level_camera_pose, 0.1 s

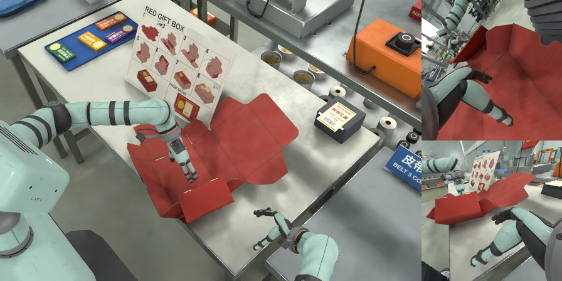R 113 989 485, -76 65 6, 11 3 99, 81, tips 13 -10 103, 18 89 104, 4 89 105. L -100 1031 709, 3 100 1, -64 1 77, 81, tips 13 11 103, 18 -89 104, 3 -90 106. Base. Camera 1870, -1 78 62, 100 1 0
R528747371424565506511503599081t500500500i500500500m500500500 L475758427503600501436501577081t500500500i500500500m500500500 B500500500

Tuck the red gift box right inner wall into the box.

R532749371418556512520509598081t500500501 L476761426504600501436501577081t500501500
